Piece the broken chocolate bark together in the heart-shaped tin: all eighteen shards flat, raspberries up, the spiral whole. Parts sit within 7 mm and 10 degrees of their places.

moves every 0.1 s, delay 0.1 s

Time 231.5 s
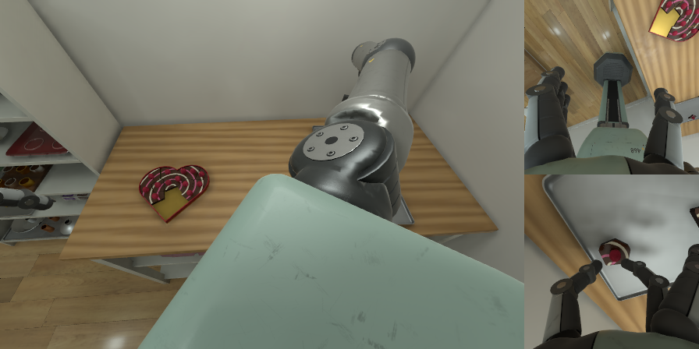C555 R595652429500600499468499405027t500477645i523602629m500522647r477602629e567555361 L416559266500600500549499587126t500576645i523426647m500426647r477426647e414482188 E440554

hold
hold
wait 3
R499498498
hold
hold
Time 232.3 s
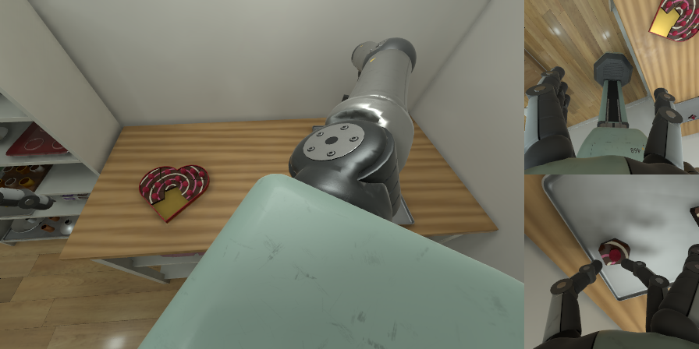C555 R594652429500600500468500405027t500477645i523602629m500522647r477602629e567554361 L416559266500600500549499587126t500576645i523426647m500426647r477426647e414482188 E440554

hold
R500500497
R499501496
R499503495
R499505495
R499508497
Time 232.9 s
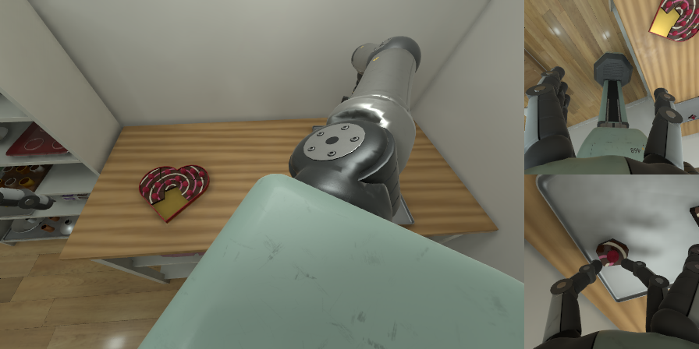C555 R594653428500600500468500405027t500477645i523602629m500522647r477602629e569553360 L416559266500600500549499587126t500576645i523426647m500426647r477426647e414482188 E440554

R499510498t500503500m500498500
R500509498t500506500m500495500
R501506498
R500503498t500506500m500495500
R500501498t500506500m500495500
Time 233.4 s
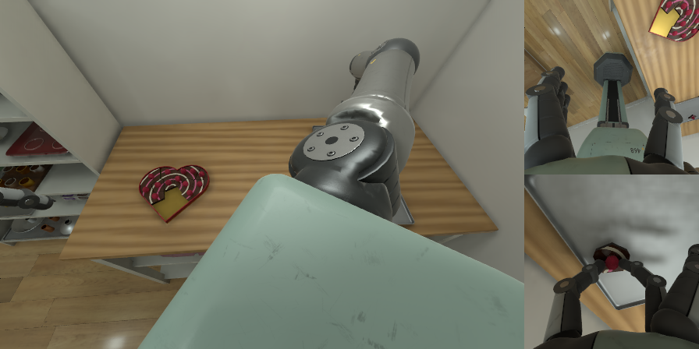C555 R594658428500600500468499405018t500482645i523602629m500518647r477602629e569554360 L416559266500600500549499587126t500576645i523426647m500426647r477426647e414482188 E440554

Rt500506500m500499500
Rt500503499m500496499
Rt500504498i500495504m500492497r500496504
Ri500494505r500494505
Rt500505498i500494505m500490497r500494505
R500498499i500494505m500491497r500494505
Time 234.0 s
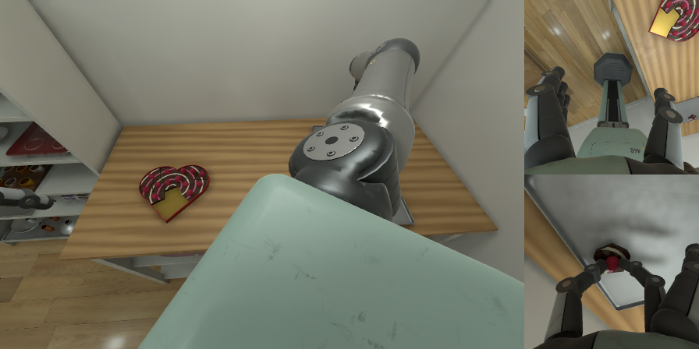C555 R594658428500600500468500405015t500484645i523599632m500517647r477600632e569554360 L416559266500600500549499587126t500576645i523426647m500426647r477426647e414482188 E440554

R500496499i500493505r500494505
R499491498
R498484497i500495503r500499501
R491475494501501500500i500495503
R481470489500503500500e518487489
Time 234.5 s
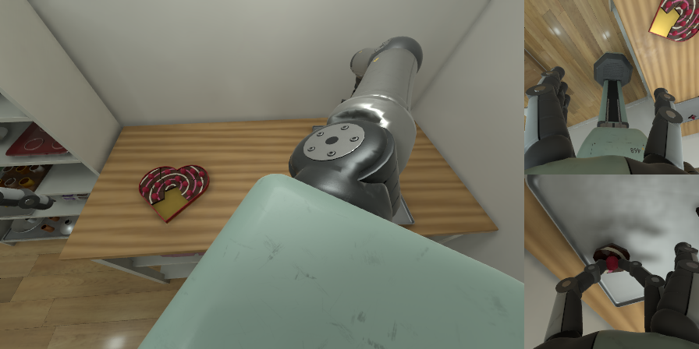C555 R594655428500600500468500405014t500484645i523590638m500516647r477592638e570553359 L416559266500600500549500587126t500576645i523426647m500426647r477426647e414482188 E440554

R468477482499504500500
R454487476499505501500
R448494473500506500500
R443498472500507500500
R441499471499508500500
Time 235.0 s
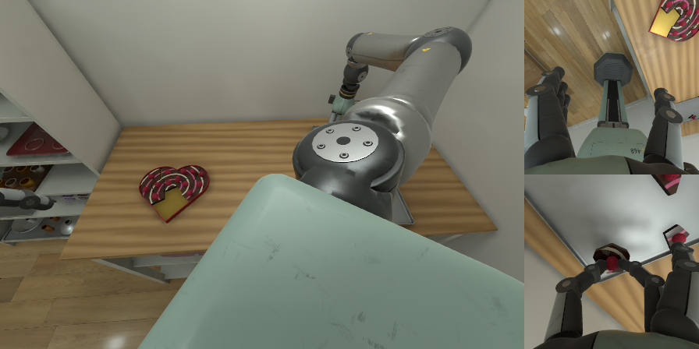C555 R574645419500600501460501408014t500484645i523587640m500516647r477593637e583546350 L416559266500600500549500587126t500576645i523426647m500426647r477426647e414482188 E440554

R442499471499507500500
R441500470499507500500
R442499471500508501500
R440499471500508501500
R443499472499507500500
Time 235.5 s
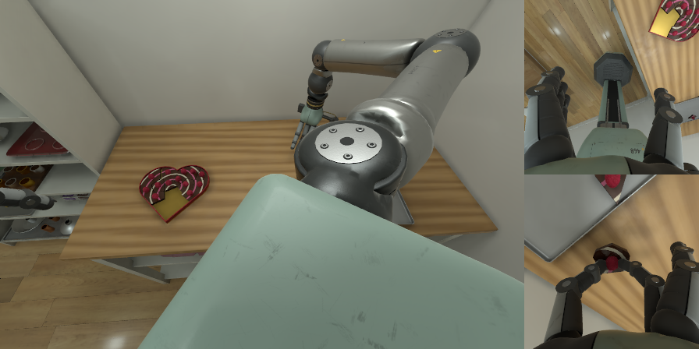C555 R542646403500600501447501415014t500484645i523587641m500516647r477593637e584547349 L416560266500600500549500587126t500576645i523426647m500426647r477426647e414482188 E440554

R442499472499507500500
R443499472500507500500
R443499472500507500500
R442498472500508500500
R441498472500508500500
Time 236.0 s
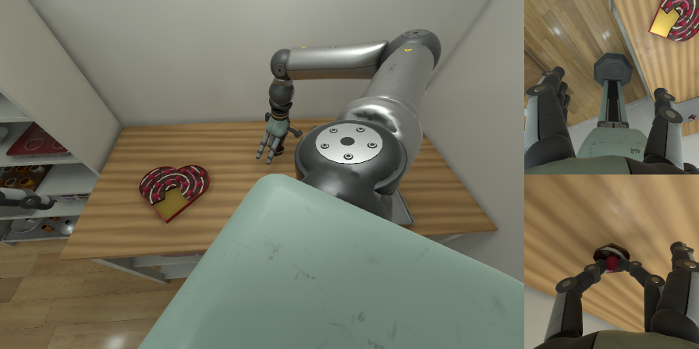C555 R510646388500600501436500423014t500484645i523587641m500516647r477593637e572550358 L416560266500600500549500587126t500576645i523426647m500426647r477426647e414482188 E440554

R441499472500508500500
R443499472500507500500e451509521
R443498472500507500500e447506518
R443498473500507500500e445505514
R442499472500508500500e441499511
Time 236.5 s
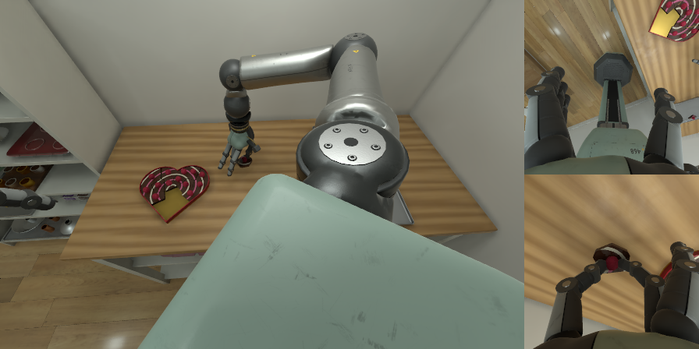C555 R478646373500600500426500433014t500484645i523587641m500516647r477593637e548555369 L417560266500600500549500587126t500576645i523426647m500426647r477426647e414482188 E440554

R442499472500508500500e437490507
R442498473501507500500e434481502
R443498473501507500500e432475495
R444498474501508501500e435482489
R444498474501508501500e437492484
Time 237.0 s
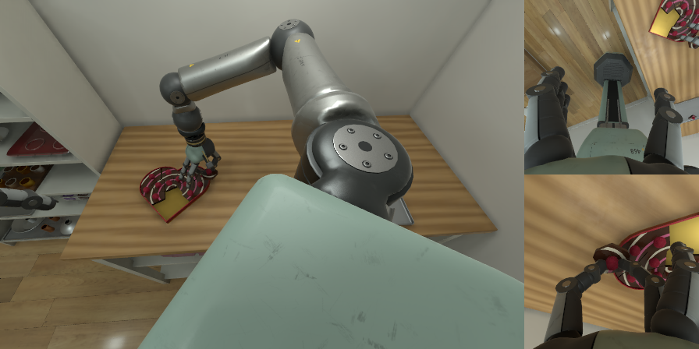C555 R446646358500600500417500444014t500484645i523587641m500516647r477593637e513549371 L417560266500600500549500587126t500576645i523426647m500426647r477426647e414482188 E440554

R447499474500507501500e443497481
R455502477500505501500e451495480
R462506481500504501500e459499481
R474509488500503501500
R485514492500502500500
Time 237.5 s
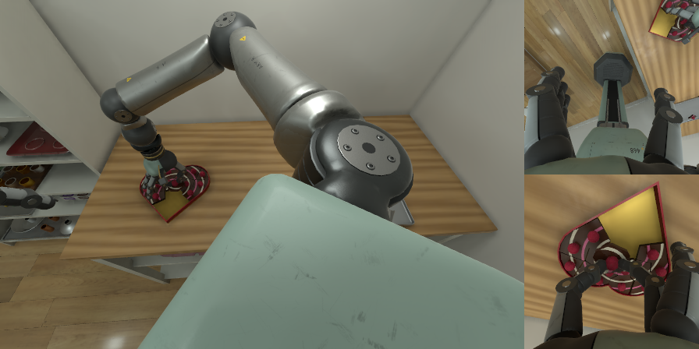C555 R419647345500600500411500454014t500484645i523587641m500516647r477593637e485545362 L417560266500600501549499587126t500576645i523426647m500426647r477426647e415482189 E440554

R494511496
R499507498
R501503500
hold
hold
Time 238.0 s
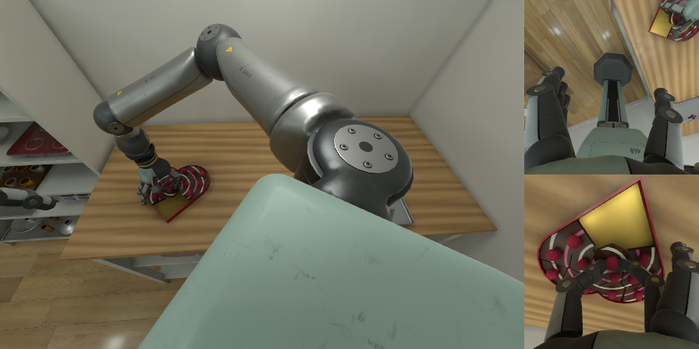C555 R415653343500600500410500456014t500484645i523587641m500516647r477593637e480548359 L417560266500600500549499587126t500576645i523426647m500426647r477426647e415482189 E440554

hold
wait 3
R502499499
hold
hold
hold
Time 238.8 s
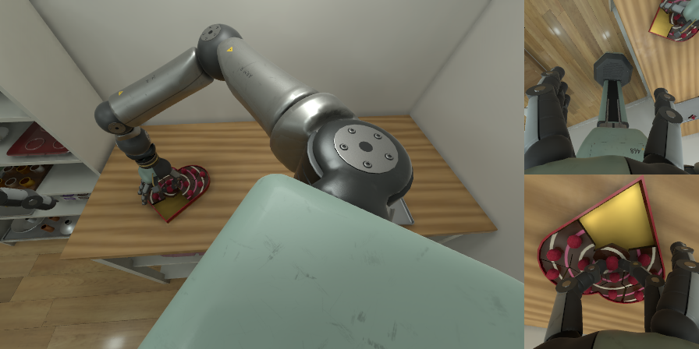C555 R415653343500600500410500456014t500484645i523587641m500516647r477593637e480548360 L417560266500600501549499587126t500576645i523426647m500426647r477426647e415482189 E440554

hold
R501501499500501500500
R502503498
R502504498
R501504499
R501505499
R501505499
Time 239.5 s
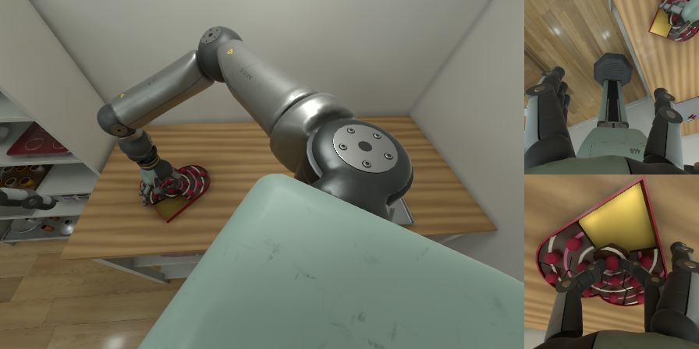C555 R416655343500600500410500457014t500484645i523587641m500516647r477593637e480549360 L417560266500600500549499587126t500576645i523426647m500426647r477426647e415482189 E440554

R500504501
R500504501
R500503501
R500503501t500503499m500495498
Rt500501500m500499500
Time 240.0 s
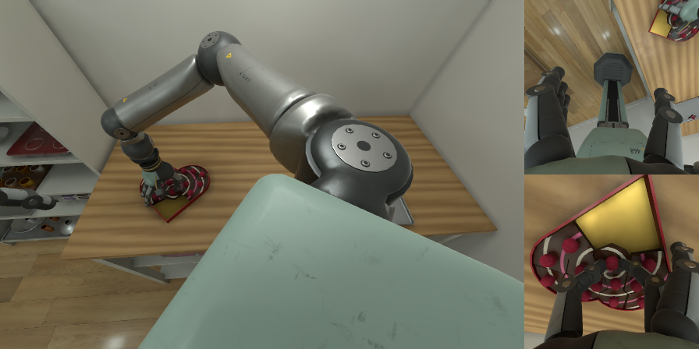C555 R416658344500600500410500457014t500484645i523587641m500516647r477593637e479551359 L417560266500600500549499587126t500576645i523426647m500426647r477426647e415482189 E440554

R501501499t500499500m500501500
hold
Rt500499500m500501500
Rt500498500
Rt500497500m500502500
hold
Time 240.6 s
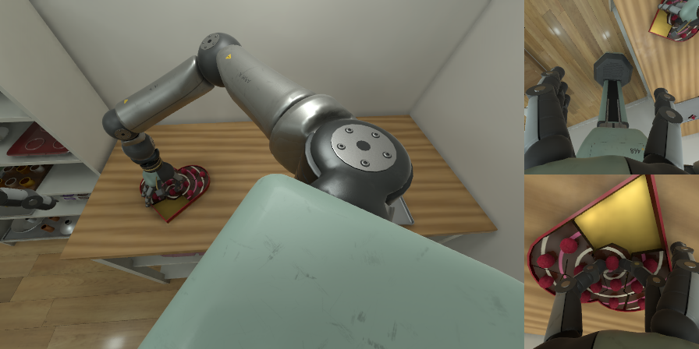C555 R416659344500600500410500457019t500482645i523587641m500519647r477593637e479552359 L417560266500600501549499587126t500576645i523426647m500426647r477426647e415482189 E440554

Ri500506496m500501500r500503497
R501496499i500511493r500506495
R501488499i500511492m500499500r500507494
R505480500501499500500t500498500i500509493m500501500r500508493
R515475502501497500500t500496500i500506495m500503500r500507494
R529477505500494500500
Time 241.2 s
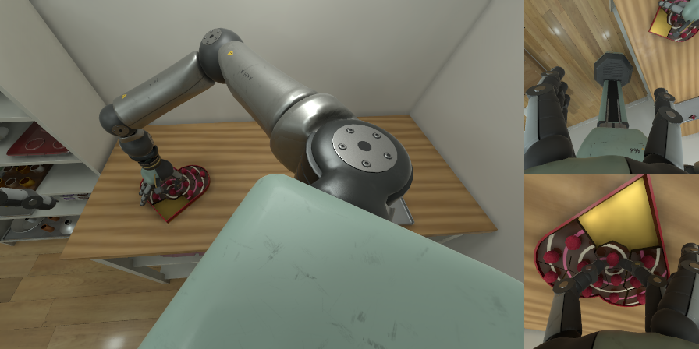C555 R416654344500600500410500456022t500480645i523598633m500519647r477596635e481549360 L417560266500600500549499587126t500576645i523426647m500426647r477426647e415482189 E440554

R546484510499490500500e539487517
R557493513499487500500r500504496
R563497514499485500500
R564499513500485499500
R563500512500486499500r500504496
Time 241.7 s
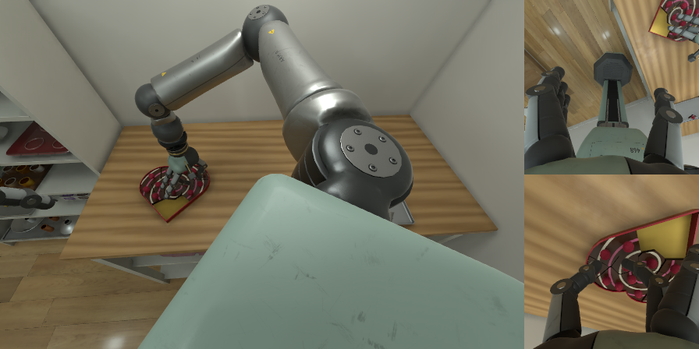C555 R441647350499600500421499439028t500476645i523602629m500522647r477600632e506543370 L417559266500600501549499587126t500576645i523426647m500426647r477426647e415482188 E440554

R564500513499486499500r500504496
R563499513499485500500e565506498
R562499513500486500500
R561499512500486500500
R563500512499485499500
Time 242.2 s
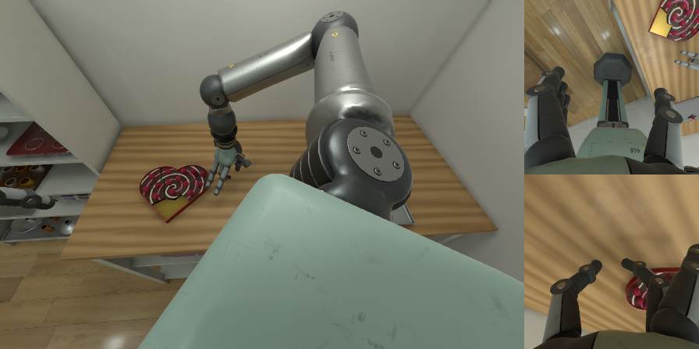C555 R475647359499600500440500420028t500476645i523602630m500522647r477599632e542547371 L417559266500600501549499587126t500576645i523426647m500426647r477426647e414482188 E440554

R562500512499485500500
R562500513500486500500e562514468
R563500513500486500500e555500465
R563500513500485500500e547487465
R562499514500485500500e540477465 Le500500501
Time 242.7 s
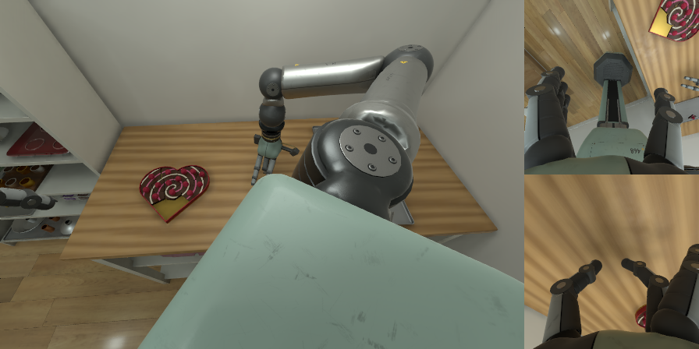C555 R505647366499600500461499408028t500476645i523602630m500522647r477599632e577555354 L417560266500600500549499587126t500576645i523426647m500426647r477426647e414482188 E440554

R561499514501486500500e533472466
R562499515501486500500
R562499514500485501500
R563500514500485501500
R563500513501485500500
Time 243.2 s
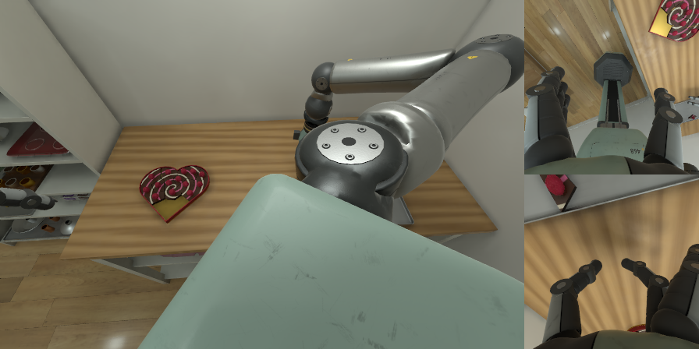C555 R543647376500600500490500400028t500476645i523602630m500522647r477599632e596544336 L416560266500600500549499587126t500576645i523426647m500426647r477426647e414482189 E440554

R562499513501485500500e511491479
R560499513500486500500e509494483
R559500513500487500500
R553501512501488500500
R546502510501489500500
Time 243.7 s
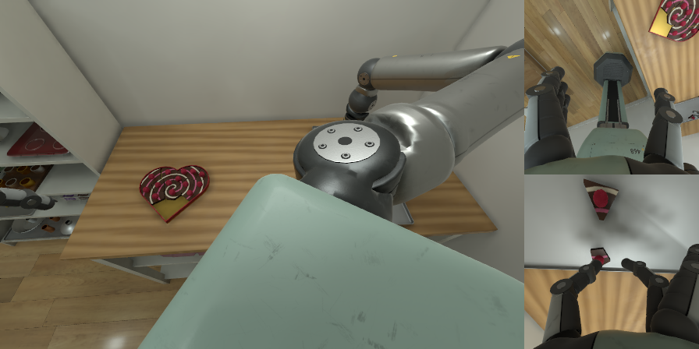C555 R576648384500600499517499401028t500476645i523602630m500522647r477599632e601538325 L416560266500600501549499587126t500576645i523426647m500426647r477426647e414482189 E440554

R536505507501491500500
R524508504500494500500
R515508502500497500500
R507507501
R502504500501499500500
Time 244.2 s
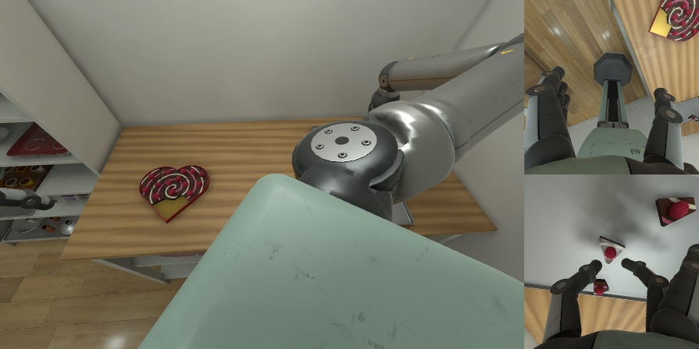C555 R594651388500600499531500405028t500476645i523602630m500522647r477599632e600537326 L416560266500600501549499587126t500576645i523426647m500426647r477426647e414482189 E440554

hold
hold
hold
R500500499
hold
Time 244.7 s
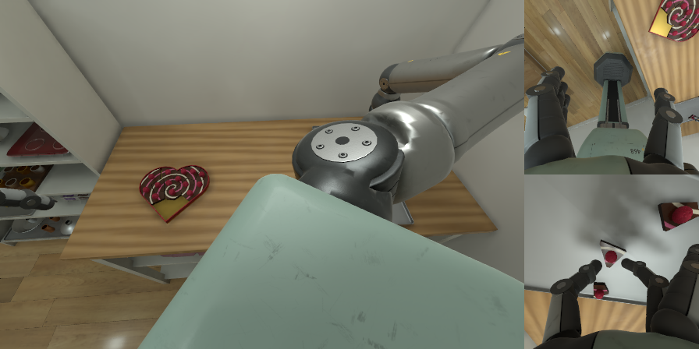C555 R595652389500600500532500405028t500476645i523602630m500522647r477599632e600538327 L416560266500600501549499587126t500576645i523426647m500426647r477426647e414482189 E440554

R500499499
hold
hold
R500502499
R500506500
R500509501
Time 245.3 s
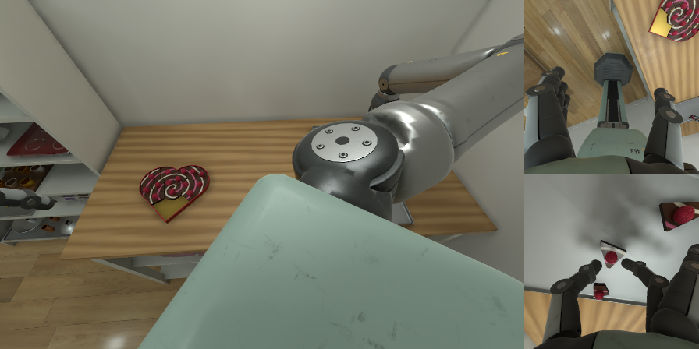C555 R594654389500600500532500405028t500476645i523602630m500522647r477599632e600538327 L416560266500600501549499587126t500576645i523426647m500426647r477426647e414482189 E440554

R501509500t500503499m500497499r500503497e499509504
R500507499t500506499m500494499
R500505498m500494500
R500503498t500505500m500495500
R500501499t500504500m500495500
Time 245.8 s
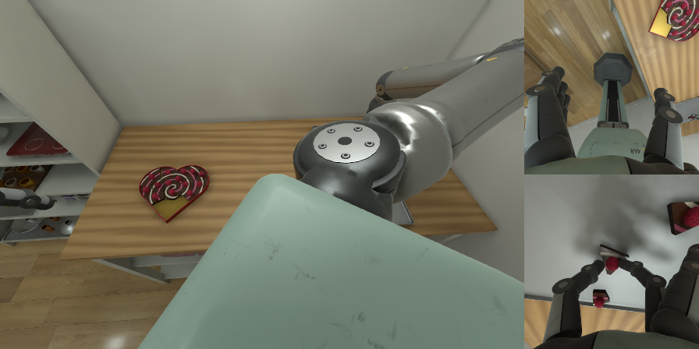C555 R594658389500600500531500405019t500481645i523602630m500517647r477599633e600541328 L416560266500600500549499587126t500576645i523426647m500426647r477426647e414482189 E440554

Rt500504500m500495500
Rt500502499m500496498
Rt500503499i500497503m500493497r500501499
Ri500495505r500498501
Rt500505499i500494505m500493498r500497502
Ri500495504r500498501
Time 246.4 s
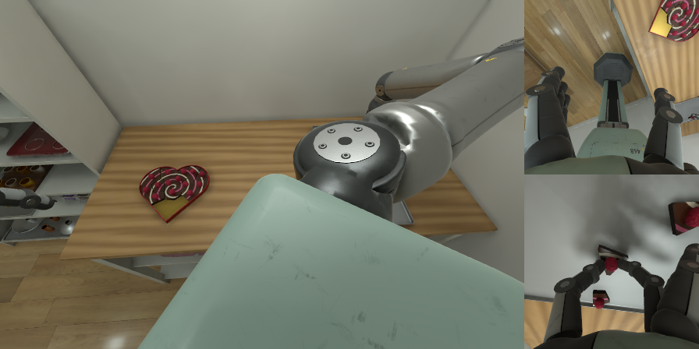C555 R594658389500600500531500405015t500482645i523599633m500515646r477595636e600541329 L416560266500600500549499587126t500576645i523426647m500426647r477426647e414482189 E440554

hold
R500497499i500499500r500502498
R500493499
R500488499
R496481497500502500500
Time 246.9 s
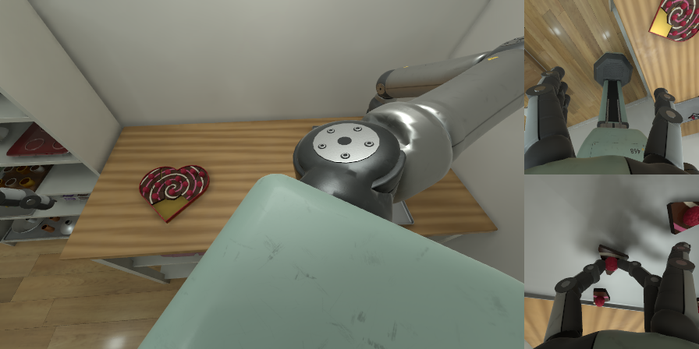C555 R594656389500600500532500405015t500483645i523590639m500515647r477589640e600541328 L416560266500600500549500587126t500576645i523426647m500426647r477426647e414482189 E440554

R487473494500505499500
R471474489500509499500e504493490
R454483485500514500500e504502493
R444492482499518500500e502506499
R439497481499520500500e498510507
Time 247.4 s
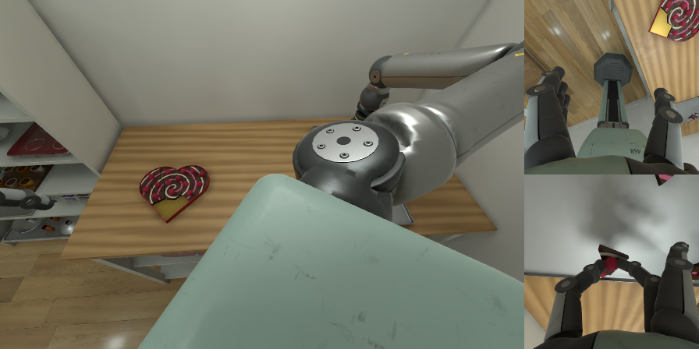C555 R579646385500600501515501401015t500483645i523589640m500515647r477589640e602537324 L416560266500600500549499587126t500576645i523426647m500426647r477426647e414482189 E440554

R439499481500520500500e495512512
R439499481500520500500e492511517
R440499481500520500500e487511524
R440498480500521499500e480503532
R441498481500521499500
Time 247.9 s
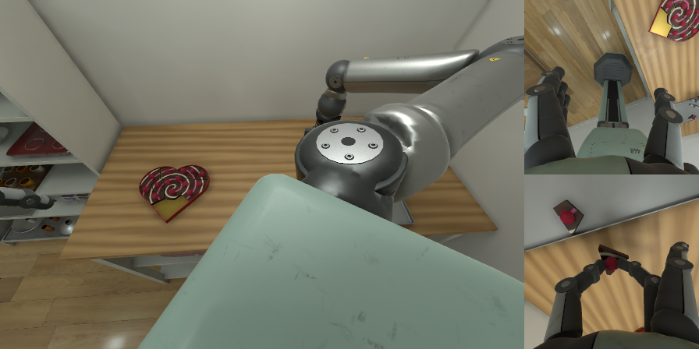C555 R545646374500600501477501403015t500483645i523589640m500515647r477589640e598543331 L416560266500600500549500587126t500576645i523426647m500426647r477426647e414482189 E440554

R440500481499520500500
R439499482500520500500
R439499481500521500500
R439498481500521500500
R439498481500520500500
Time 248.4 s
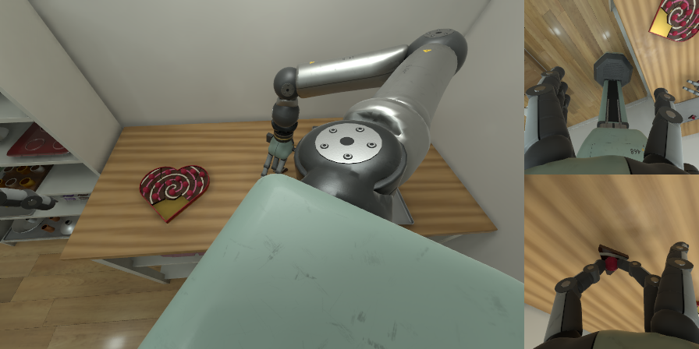C555 R511646364500600500442500418015t500483645i523589640m500515647r477589640e581547351 L416560266500600500549500587126t500576645i523426647m500426647r477426647e414482189 E440554

R440499481501520500500
R439499481501521500500
R439499481500521500500e434513525
R438499481500521500500e429506520
R438499481501520500500e427498514
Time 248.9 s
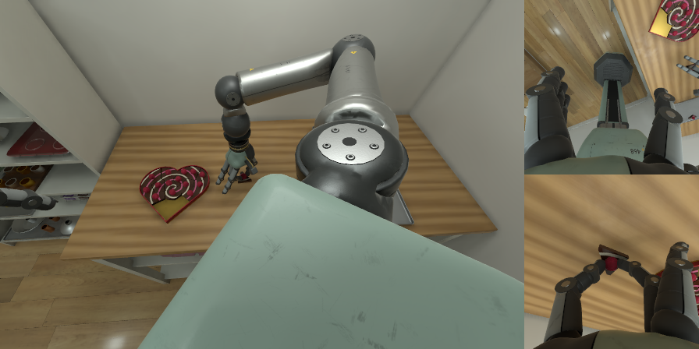C555 R478646353500600500416499446015t500483645i523589640m500515647r477589640e550556369 L417560266500600500549500587126t500576645i523426647m500426647r477426647e414482188 E440554

R440498481501520500500e427488508
R440498481501521500500e426479500 Le500500502
R439498482501521500500e427476493
R439498482501520501500e431483486
R439498481501520501500e436486482
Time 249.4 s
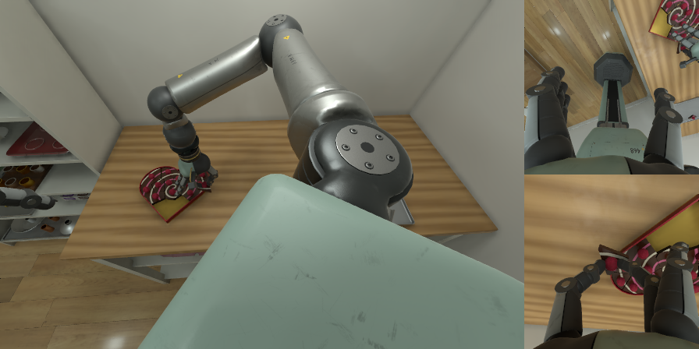C555 R448646344500600500403500478015t500483645i523589640m500515647r477589640e510548371 L417559266500600500549500587126t500576645i523426647m500426647r477426647e415482188 E440554

R442499481500519501500e440492477
R444499482500519501500e445500474
R450501484500517501500
R458505486500514501500
R470510490501510501500
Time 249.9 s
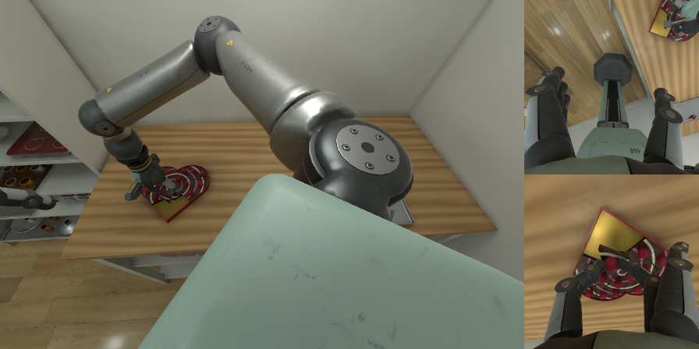C555 R414647334500600500401500516015t500483645i523589640m500515647r477589640e480545359 L417560266500600500549499587126t500576645i523426647m500426647r477426647e415482189 E440554

R482512494501506501500
R492512497
R498508499
R501505499
hold
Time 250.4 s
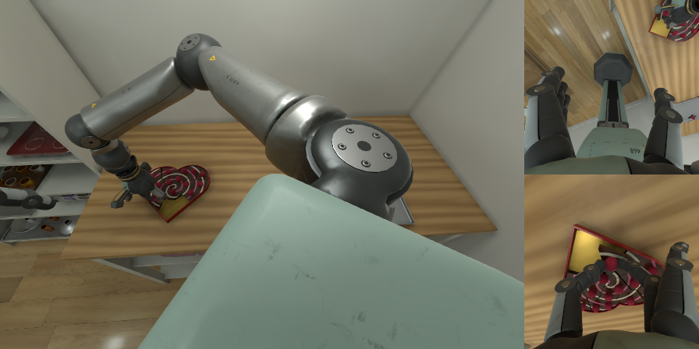C555 R407652331500600500403500524015t500483645i523589640m500515647r477589640e471550353 L417560266500600501549499587126t500576645i523426647m500426647r477426647e415482189 E440554

hold
hold
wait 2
R501500499500501500500
R501502498
R502503497
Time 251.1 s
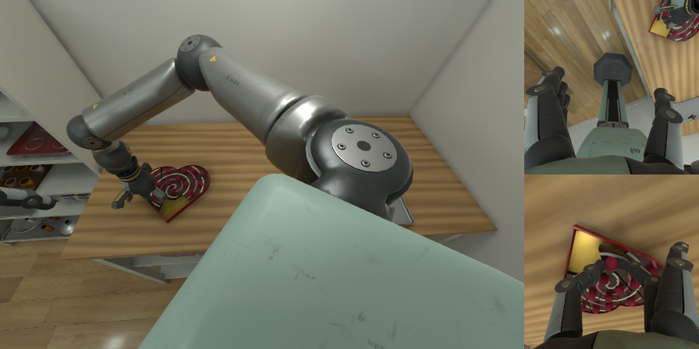C555 R407653331500600500403500524015t500483645i523589640m500515647r477589640e471550353 L417560266500600501549499587126t500576645i523426647m500426647r477426647e415482189 E440554

R502504498
R502505499
R501505499
R500504499
R499504499
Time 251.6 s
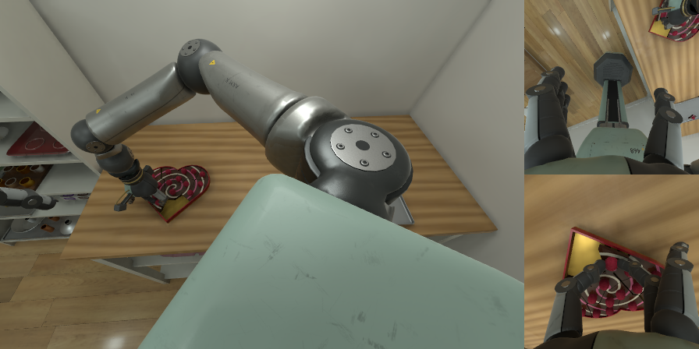C555 R407656331500600500403500524015t500483645i523589640m500515647r477589640e471552353 L417560266500600501549499587126t500576645i523426647m500426647r477426647e415482189 E440554

R498504500
R498504500
R499503499t500503499i500503498m500496499r500503498
R500501499t500501500i500501499m500499500r500501499
R500500499t500499500i500501500m500501500r500501500
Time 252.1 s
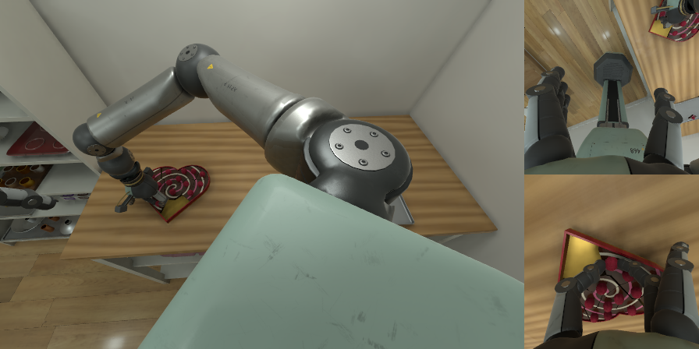C555 R406658331500600500403500525015t500483645i523589640m500516647r477589640e470554352 L417560266500600501549499587126t500576645i523426647m500426647r477426647e415482189 E440554

hold
R501500499t500499500m500501500
Rt500498500i500500501r500500501
Rt500497500i500498502m500502500r500501500
Ri500499501
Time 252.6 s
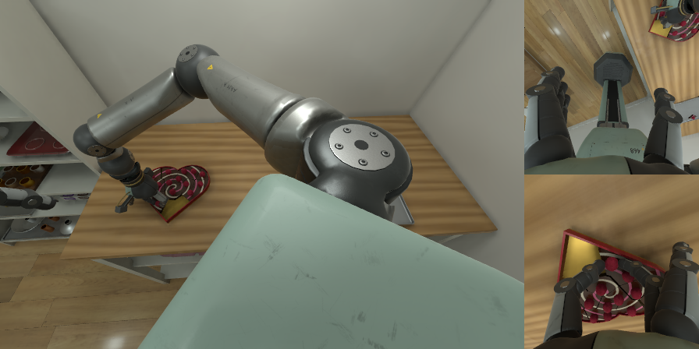C555 R406659331500600500403500525019t500481645i523589640m500517647r477589640e469554352 L417560266500600501549499587126t500576645i523426647m500426647r477426647e415482189 E440554

Ri500501500m500503500
R501496499r500499500
R501489499r500499501
R504482500500501500500t500499500i500506496r500505497e502488503
R514475502500503500500t500497500i500510493m500502500r500510493
R527474504500504500500i500507495r500510492
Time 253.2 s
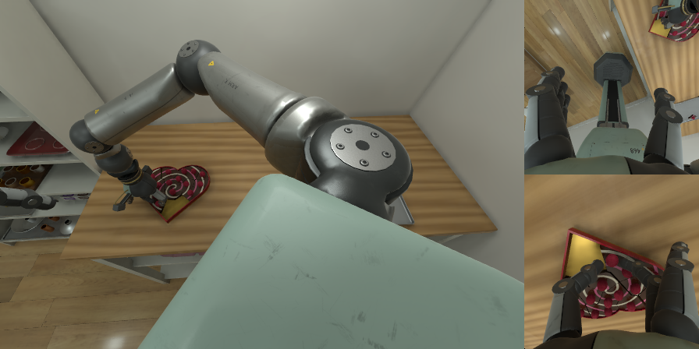C555 R407655331500600500403500525024t500479646i523589640m500520647r477590639e470551353 L417560266500600501549499587126t500576645i523426647m500426647r477426647e415482189 E440554

R544482507500506500500i500505496r500508493
R558492509500508500500t500499499i500506495r500504497
R564497510500509500500i500504496r500504497e553499526
R566499510500509499500e553499521
R566500509500510499500i500504497r500504497e557501518
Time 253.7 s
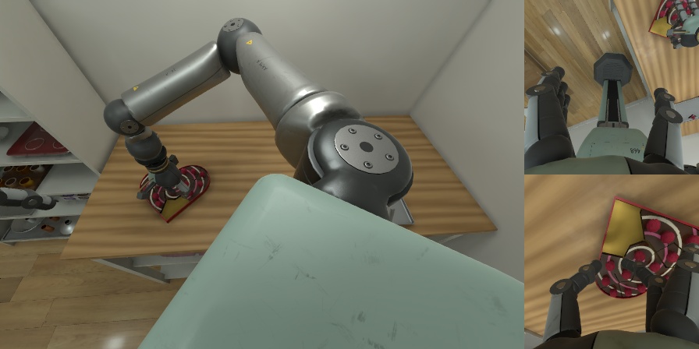C555 R431647335499600500407499537028t500476645i523599632m500522647r477599633e492547366 L417559266500600501549499587126t500576645i523426647m500426647r477426647e415482188 E440554

R565500509500510500500e561502514
R564500509500509500500
R563499509500509499500
R564500509500509499500
R564499508500509500500
